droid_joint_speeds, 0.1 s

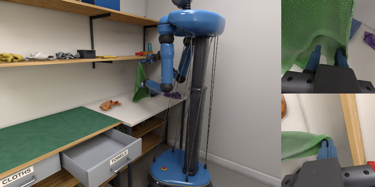R joints -18 3 142 2 -78 -79, 529 -59 1250, 86 33 -39, 43 -7 90, 4. L joints -25 -11 104 37 -35 -41, 480 -55 987, 62 -67 -41, -73 -68 0, 36. Torso joints 796. Base. Camera -592 1381 1383, 60 -76 -25, -79 -62 1

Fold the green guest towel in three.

[-0.01, 0.36, -0.04, -0.01, -0.77, -0.05, 0.98, -0.01, 0.06, -0.05, 0.17, -0.09, -0.20, 0.62, 0.000, 0.000, 0.000, 0.00]
